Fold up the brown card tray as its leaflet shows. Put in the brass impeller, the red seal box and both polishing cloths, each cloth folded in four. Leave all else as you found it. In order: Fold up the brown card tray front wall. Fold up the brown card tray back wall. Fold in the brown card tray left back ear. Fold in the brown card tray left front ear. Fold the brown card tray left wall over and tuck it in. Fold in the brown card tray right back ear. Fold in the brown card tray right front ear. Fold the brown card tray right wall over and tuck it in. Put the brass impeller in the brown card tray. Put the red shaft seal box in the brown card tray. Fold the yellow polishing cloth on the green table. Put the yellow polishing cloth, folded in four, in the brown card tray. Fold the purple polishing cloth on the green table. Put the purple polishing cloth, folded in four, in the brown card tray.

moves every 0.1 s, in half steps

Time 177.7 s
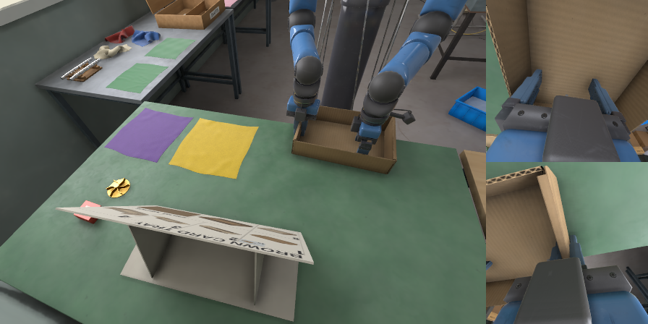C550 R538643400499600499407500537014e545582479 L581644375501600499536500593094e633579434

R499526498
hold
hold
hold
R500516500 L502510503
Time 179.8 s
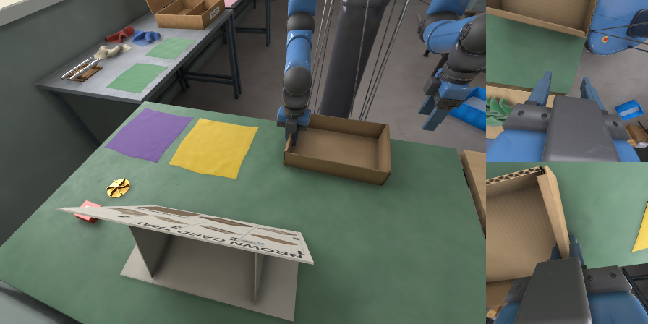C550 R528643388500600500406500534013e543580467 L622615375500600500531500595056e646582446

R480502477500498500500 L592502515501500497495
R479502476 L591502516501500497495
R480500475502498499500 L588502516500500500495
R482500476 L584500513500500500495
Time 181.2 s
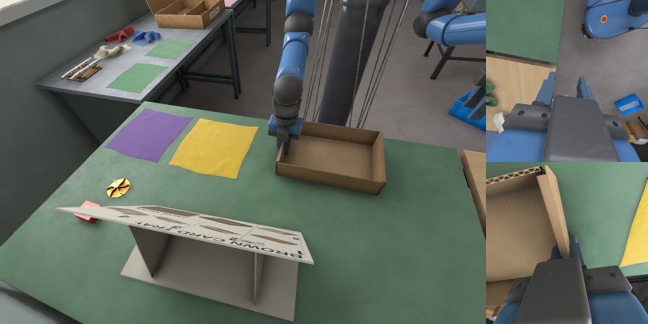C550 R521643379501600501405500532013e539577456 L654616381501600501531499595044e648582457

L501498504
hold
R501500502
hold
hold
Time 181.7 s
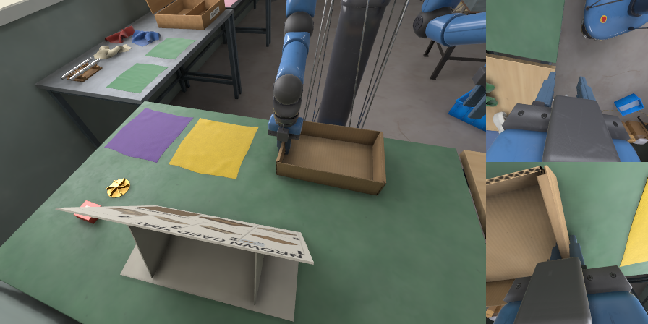C550 R521643379501600501405500532013e539577457 L654615382501600501531499595044e648582457

R501500502502500499523
hold
hold
R500502500500500500500
L500500500
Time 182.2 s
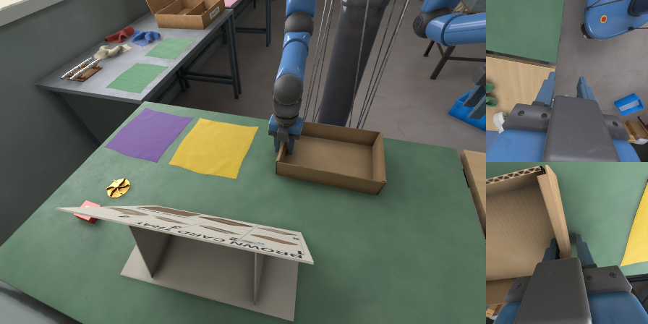C550 R522643380501600501405500532036e539577457 L654615382501600501531499595044e648582457

hold
R500498500
R500496500
R500488500
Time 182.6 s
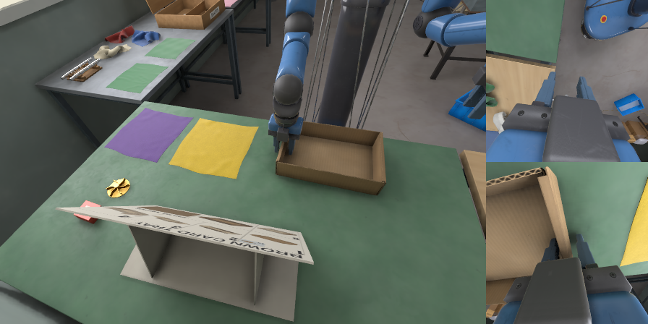C550 R522642379501600501405500532036e539577457 L654615382501600501531499595044e648582457

R500472500
R499456503
R499440503
R499428503
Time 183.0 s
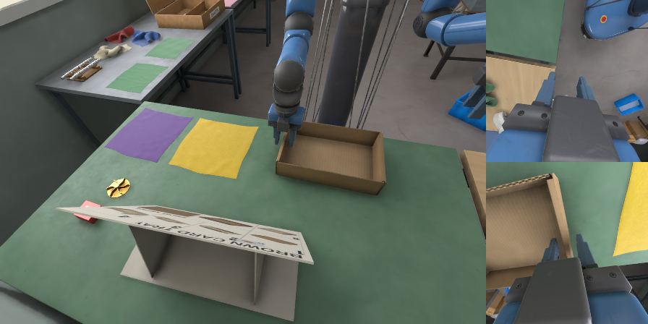C550 R521631380501600501405500532036e539577457 L654615382501600501531499595044e648582457

R498420504
R489428519500502500514
R476458550502506499500
R465482577503510501528
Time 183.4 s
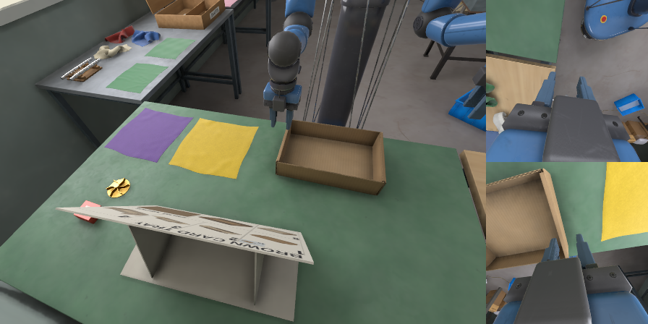C550 R518619387501600501406501535038e539578460 L654616382501600501531499595044e648582457

R461490585501512502500
R459492586500510500533
R461492585500510500500
R461492582502510499514
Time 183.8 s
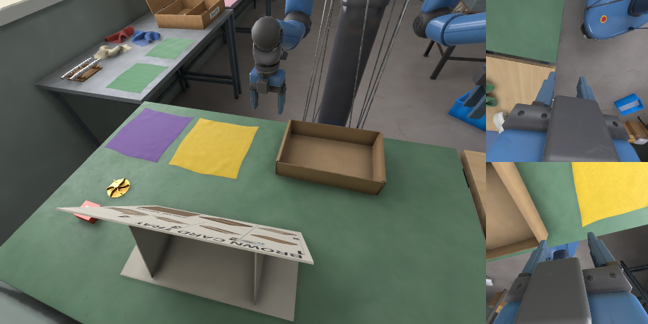C550 R509617406501600500409501542085e541581473 L654615382501600501531499595044e648582457

R464494575503510501500
R469494565501508502506
R477496552501506502500
R483498536500504500500
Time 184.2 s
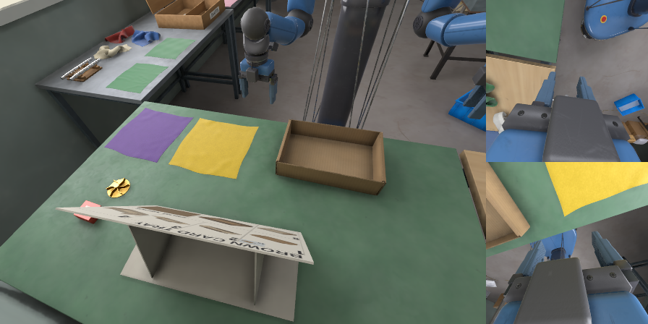C550 R503616419501600501412500547093e544582481 L654615382501600501531499595044e648582457

R491500516
R498500504
hold
hold
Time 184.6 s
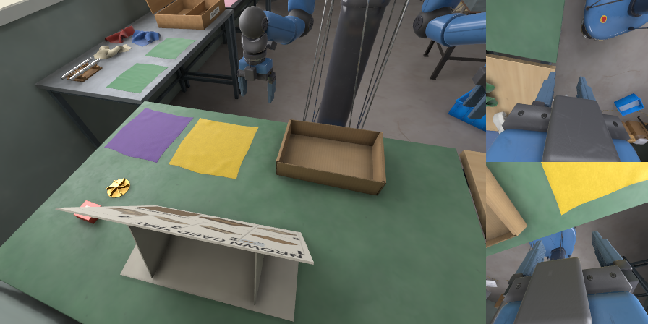C550 R502616420501600501412500548093e544582482 L654615382501600501531499595044e648582457

hold
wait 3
B500499501
B501494504
B503485508
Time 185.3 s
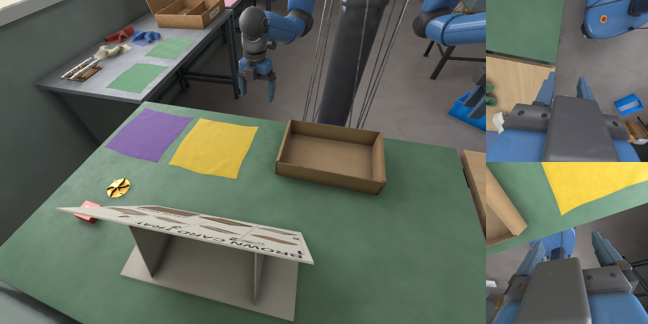C550 R502616419501600501412500547093e543582482 L654616382501600501531499595044e647582458

B506475513
B508467518
B509460523
B511453526
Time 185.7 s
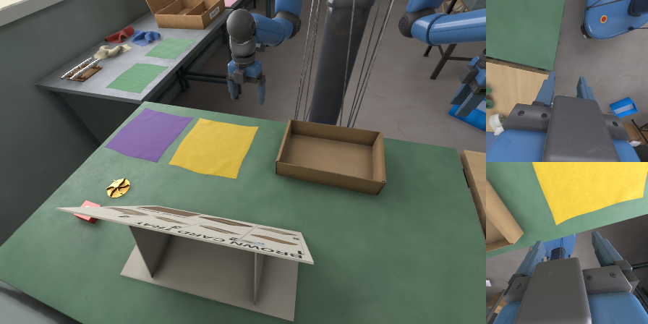C550 R491616415501600501409500542093e530582480 L645616386501600501526499597044e635582461

B513447530
B514443533
B515439535
B516437536
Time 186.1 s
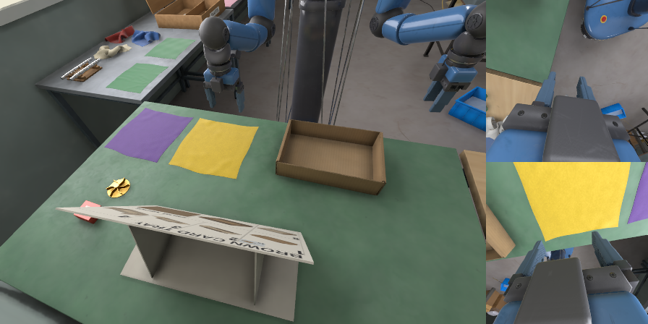C550 R474616406501600501406500533093e505582475 L630615393501600501516499599044e611582466

B516434538
B516434538
B516435537
B516437536
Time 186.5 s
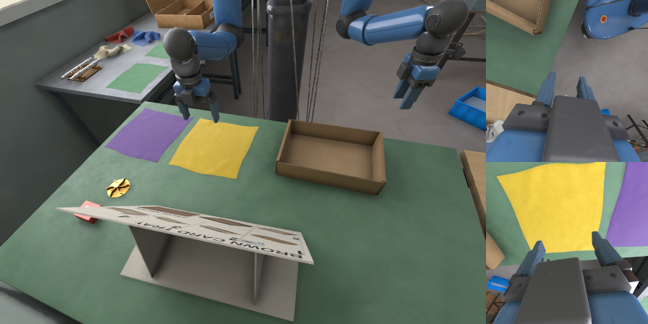C550 R453616394501600501403501522093e478582465 L610615398501600501505499600044e584582469

B515439535
B514444533
B512449530
B510455526
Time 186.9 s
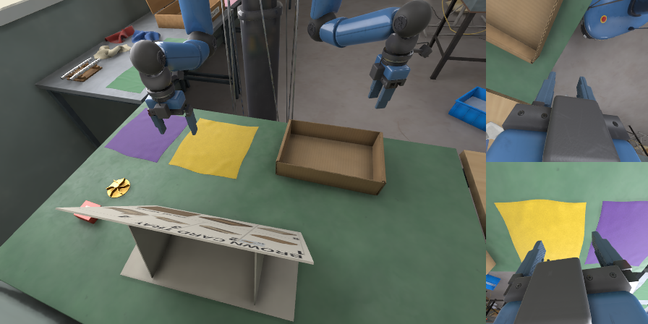C550 R438616380501600501401501512093e455582454 L593615401501600501494499600044e560582469

B509461521
B507469517
B505478513
B503486508
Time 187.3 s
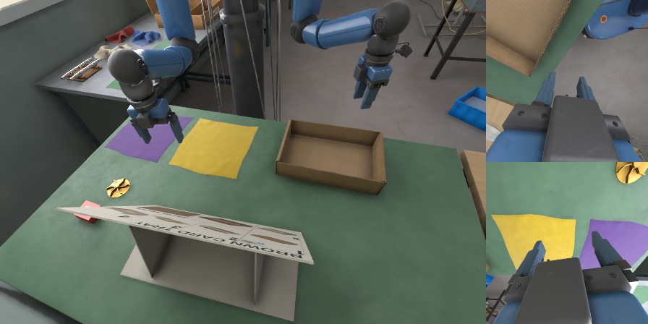C550 R429616373501600501400501507093e442582447 L583615401501600501489499599044e547582468

hold
hold
hold
R486500498500502500500
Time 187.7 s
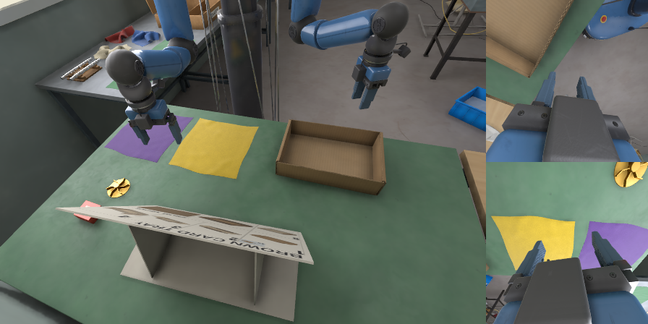C550 R429616372500600501400500506093e441582446 L583615401501600501488499599044e545582467

R462502492500504500500
R439506484500508500500
R422508480498510500500
R416506479498510502500
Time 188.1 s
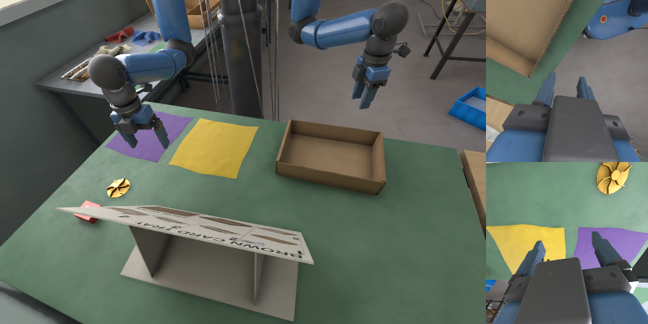C550 R417617369501600500401501512093e439581442 L582615401501600501488499599044e545582467

R418506479500512502500
R426512471500514502500
R433522462498514502500
R437530451498516502500
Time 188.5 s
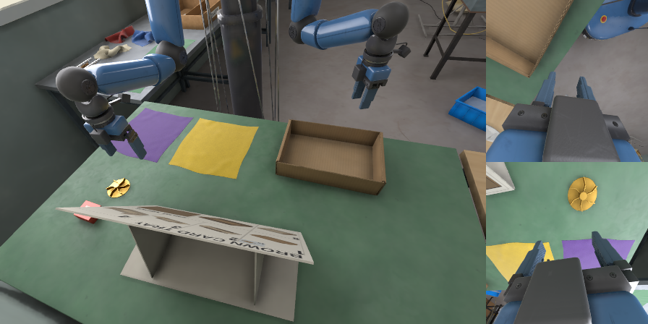C550 R400620362500600500402500521093e433580433 L583615401501600501488499599044e545582467

R443534449500516500500
R457528458500514500500
R473518472500510500500
R488508486
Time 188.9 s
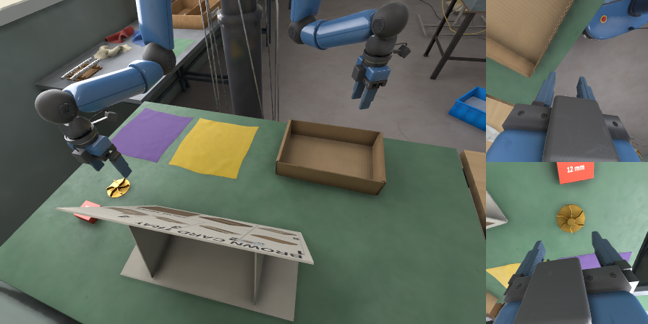C550 R390626353500600501405500531093e427577423 L582615401501600501488499599044e545582467

hold
R500498500498500502500
hold
R500502500
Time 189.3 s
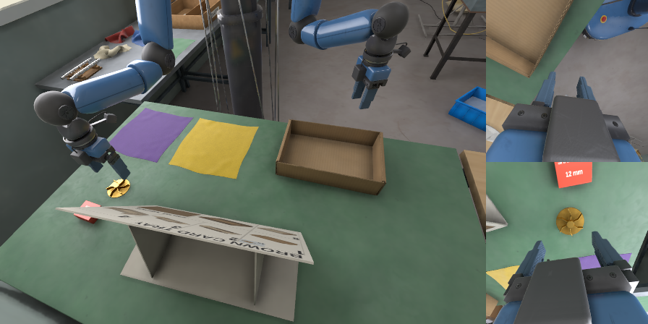C550 R390626353500600500405500532093e427577423 L583615401501600501488499599044e545582467

R498504498500494500500
R498508498500488500500
R493514497500482500500
R491520497500476500500
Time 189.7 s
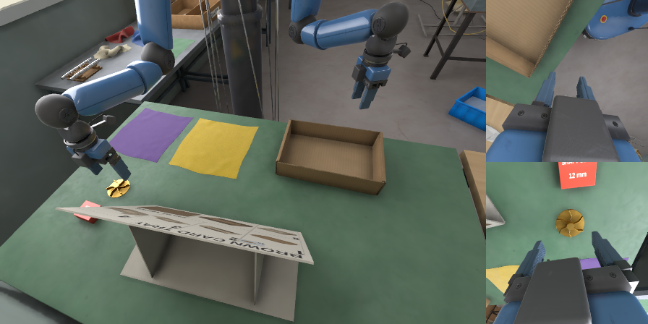C550 R389629352500600500403500524093e427577423 L583615401501600501488499599044e545582467

R491520497500472500500
R491520497500472500500
R489520496500472500500
R489524496498472500500
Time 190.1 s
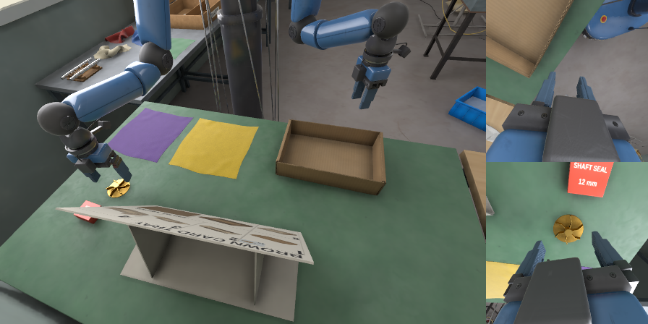C550 R387633351500600500400500502093e426576421 L583615401501600501488499599044e545582467

R494534499498474500500
R496542501500478500500
R498540498500484500500
R500532498500490500500
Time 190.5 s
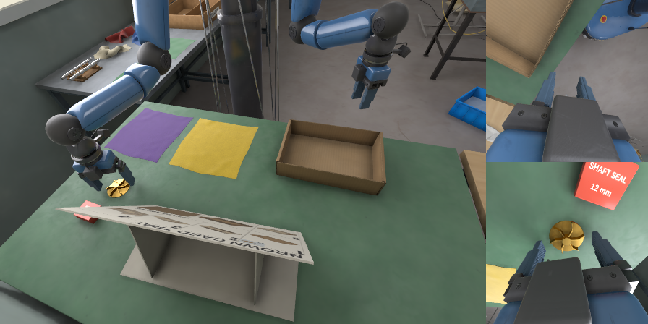C550 R386642351500600500401500486093e425576421 L583615401501600501488499599044e545582467

R500518500500494500500
hold
hold
R500498502500500500494
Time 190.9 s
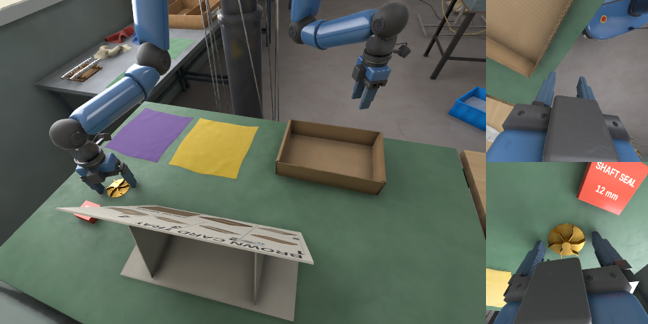C550 R386644351500600500401500483093e425575420 L583615401501600501488499599044e545582467

R500500500
R500500500
hold
R500500500500500500494
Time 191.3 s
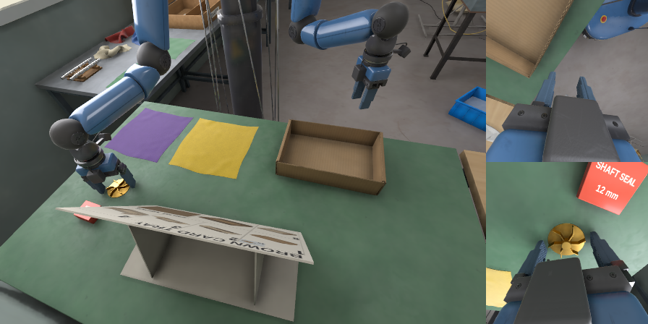C550 R386644351500600500401500483087e425576420 L583615401501600501488499599044e545582467

hold
R500498500500500500494
hold
R500500500500500500494
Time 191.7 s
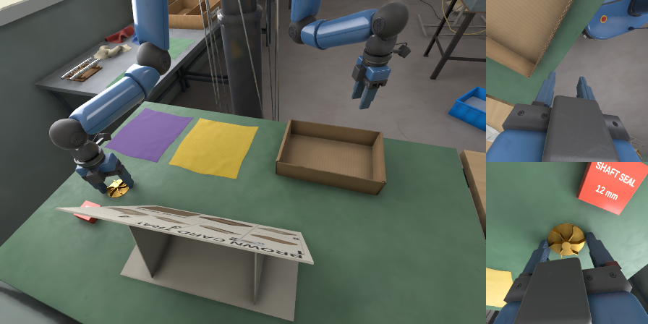C550 R386644351500600500401500483075e425575420 L583615401501600501488499599044e545582467

hold
R500500500500500500494
hold
R500500500500500500494
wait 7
R500502500
hold
hold
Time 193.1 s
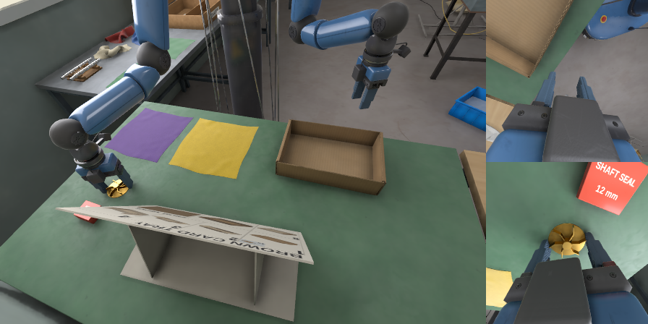C550 R386644351500600500401500483071e425575420 L583615401501600501488499599044e545582467

R500484502
R503462504500498500500
R505440503
R511428506500496500500
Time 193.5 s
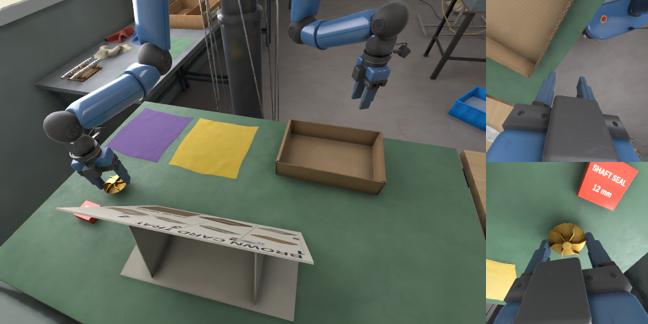C550 R386637351500600500402500482071e426576422 L582615401501600501488499599044e545582467

R529434516500490500500
R552450522500486500500
R573468525500484500500
R586480529500482500500
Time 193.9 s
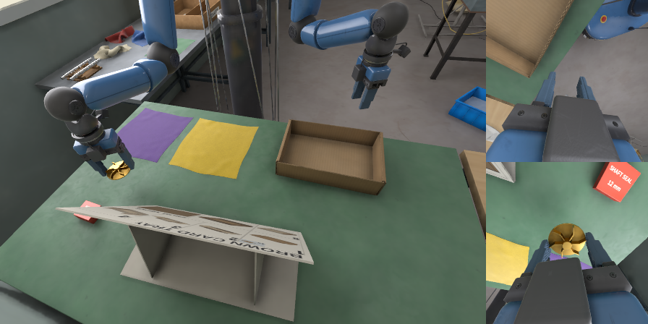C550 R397625356500600499404499473071e431579428 L583615401501600501488499599044e545582467

R592486530500480500500
R594488531502480498500
R592488530502480498500
R592488528500480500500
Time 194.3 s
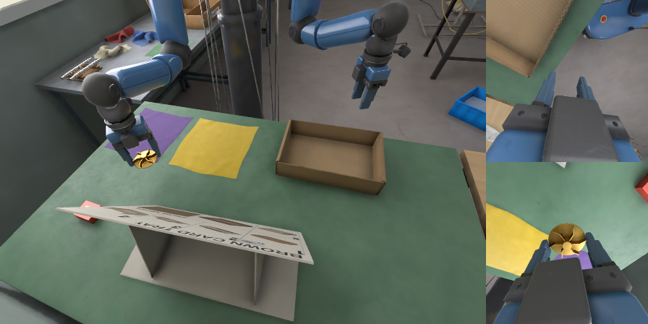C550 R417622363500600500409500459071e438581438 L583615401501600501488499599044e545582467

R595490523500480500500
R596492517500480498500
R596496507500480498500
R597500500500480498500
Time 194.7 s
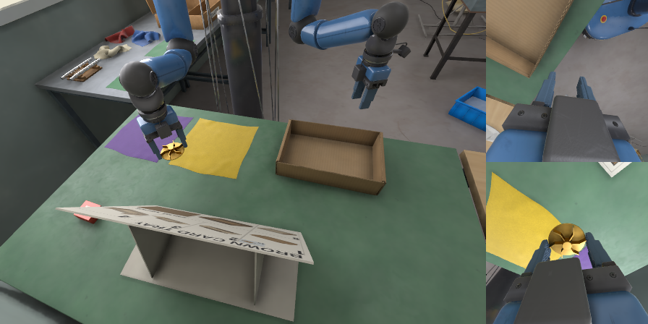C550 R438621367499600499416499445071e441582444 L583615401501600501488499599044e545582467

R599500498500480498500
R599500496500480498500
R599500496500478500500
R599500496500480500500
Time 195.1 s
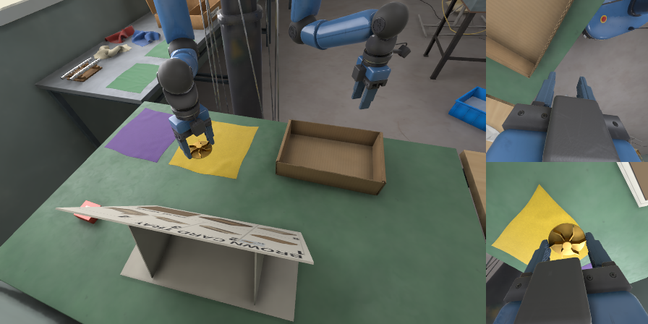C550 R459621366499600499426499433071e443582443 L583615401501600501488499599044e545582467

R601500496500480498500
R601498496500480498500
R599500496500480498500
R599500496500480498500
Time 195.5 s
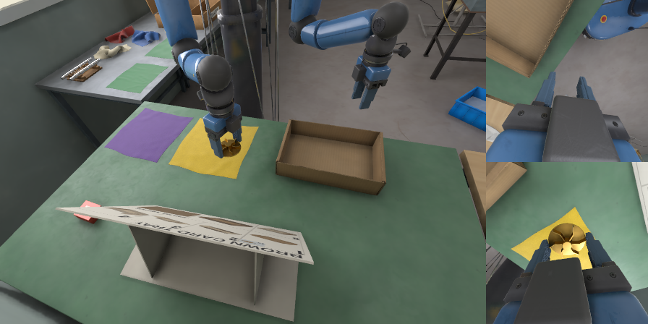C550 R481621366500600499437499422071e447581437 L583615401501600501488499599044e545582467

R601500496500480498500
R599498498500478500500
R599498498500478500500
R599498498500480498500
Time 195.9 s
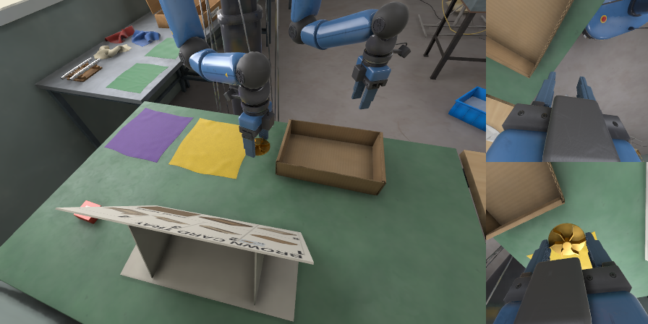C550 R502621366499600499451499413071e456578430 L583615401501600501488499599044e545582467

R599500496502480498500
R597500496502480500500
R587502498500482500500
R573506500500484498500
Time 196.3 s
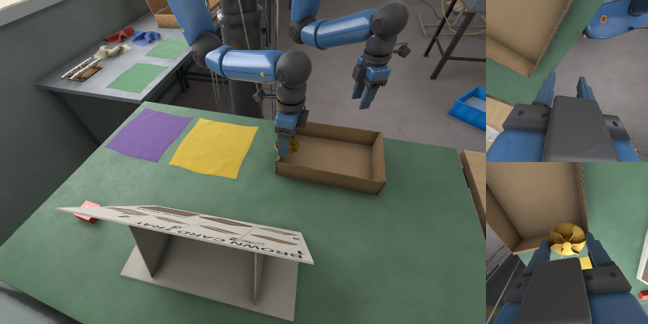C550 R523622366499600500464500407071e468574422 L583615401501600501488499599044e545582467

R546514499500490498500
R522520498
R508514501
hold
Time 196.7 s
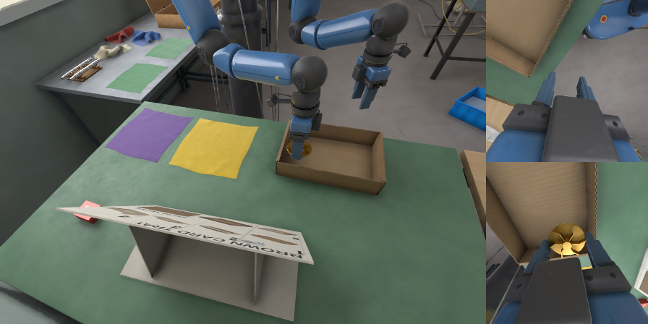C550 R530625366500600500468500405071e472572421 L583615401501600501488499599044e545582467

hold
hold
hold
hold
R498520500
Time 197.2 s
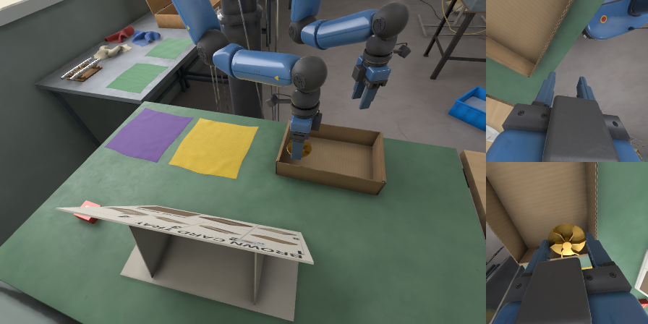C550 R530626366500600500468500405071e472572421 L583615401501600501488499599044e545582467

R498542502
R500552502
R500554502
R500546502
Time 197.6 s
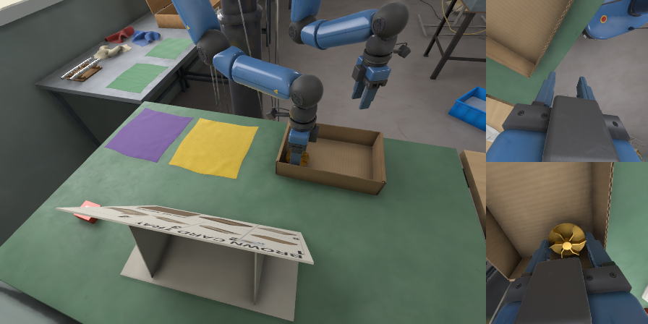C550 R530638366500600500468500405071e472572421 L583615401501600501488499599044e545582467

R500536502
R500524500
R500516500
R500508500
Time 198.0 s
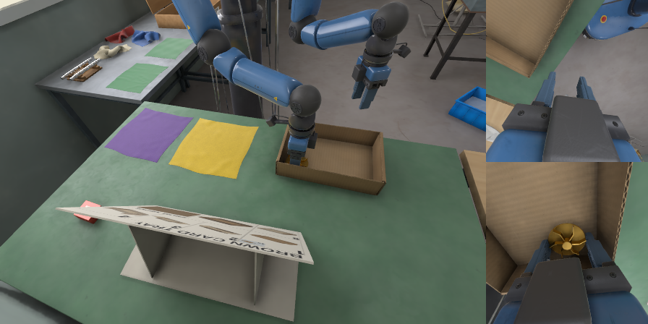C550 R530643366500600500468500405071e472571420 L583615401501600501488499599044e545582467

R500504500
R500502500
hold
hold
R500500500
hold
hold
hold
R500498500
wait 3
R500500500500500500510
R500500500500500500509
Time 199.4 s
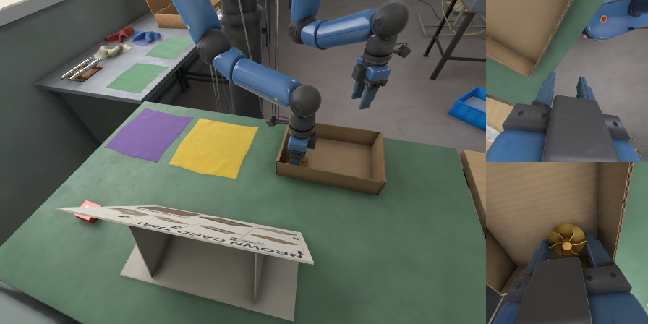C550 R530643366500600500468500405071e472571420 L583615401501600501488499599044e545582467

hold
hold
hold
hold
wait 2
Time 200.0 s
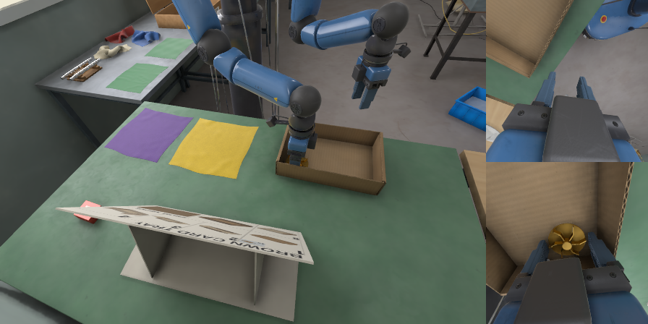C550 R530643366500600500468500405080e472571420 L583615401501600501488499599044e545582467

R498496500
R498480500
R498460500
R500442500
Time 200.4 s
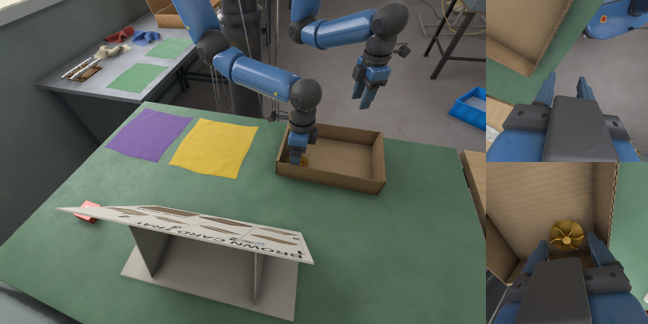C550 R530637366500600500468500405080e472572421 L583615401501600501488499599044e545582467

R498430500
R490424502
R474432502500504500500
R443458501500514500500
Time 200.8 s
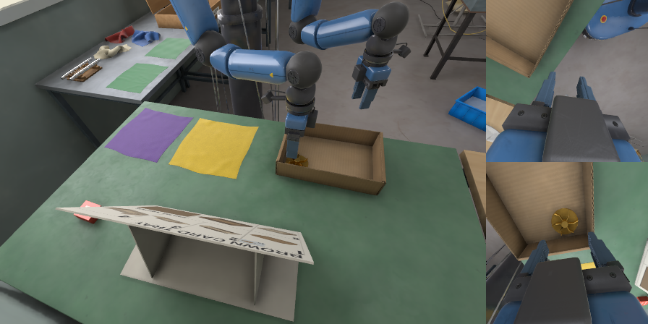C550 R526622366501600499465500406080e470573422 L583616401501600501488499599044e545582467

R417486503500522500500
R405498503500524500500
R403500502500524502500
R403500502500524502500
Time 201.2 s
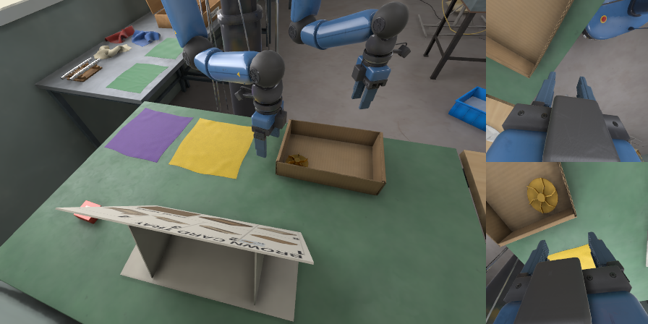C550 R505621366500600499449500414080e458578428 L582615401501600501488499599044e545582467

R403500504500524502510
R405500503500524500500
R405500503500524500500
R403500504500524502500
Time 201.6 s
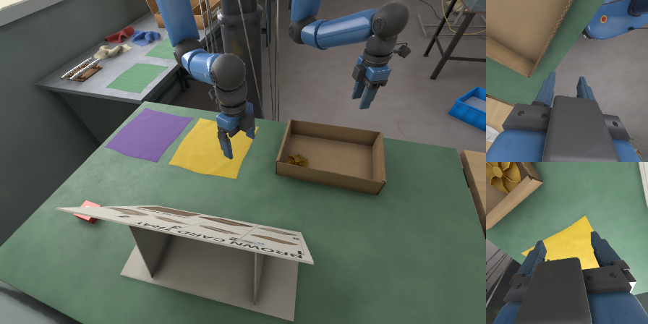C550 R484621367501600499434500425090e449580436 L583615401501600501488499599044e545582467

R403500502500524502500
R405500501500524502500
R405500503500524502500
R405500501500524500500
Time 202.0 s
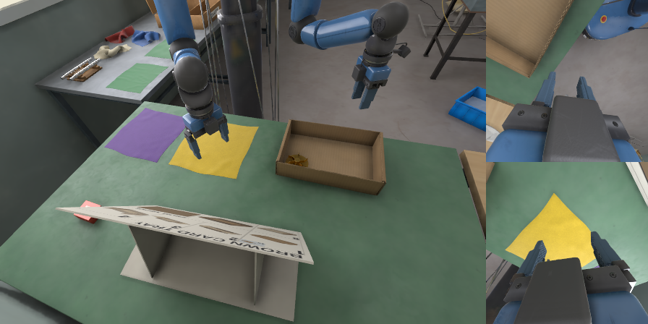C550 R463621367500600500421500438090e443581442 L583615401501600501488499599044e545582467

R403500502500524500500
R403500502500526502500
R403500502500524502500
R405498501500524502500
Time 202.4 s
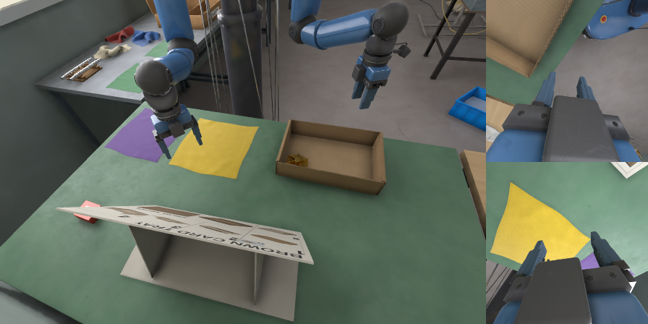C550 R442621368501600500411501454090e441582445 L583615401501600501488499599044e545582467

R405498501500524502500
R405500501498524502500
R406502495500524502500
R411504476500526502500
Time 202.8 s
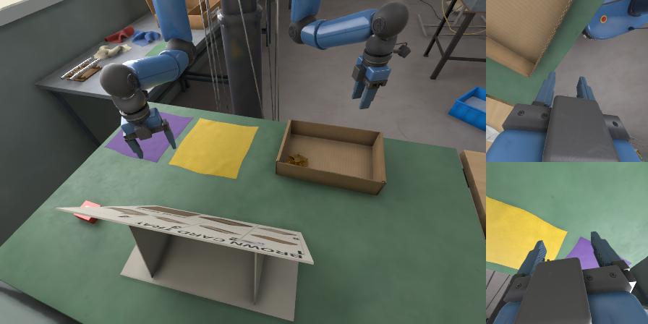C550 R421621367500600500404500471090e440582443 L583615401501600501488499599044e545582467

R416508459500528502500
R420510446500528502500
R424510442500528502500
R424512442498528500500
